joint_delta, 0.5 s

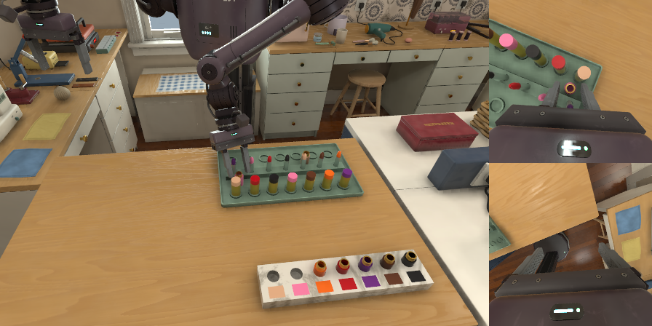R joints -16 140 24 106 -73 45 132, 445 -324 1183, 0 0 -100, 0 -100 0, 110. L joints 109 14 -126 110 -72 -16 39, 478 126 937, 39 28 -88, 57 -82 0, 41. Torso joints 770. Base. Camera 1072 242 1500, -74 -13 -66, -18 98 1

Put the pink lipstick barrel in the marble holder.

L479493489486511482498460 B500500500
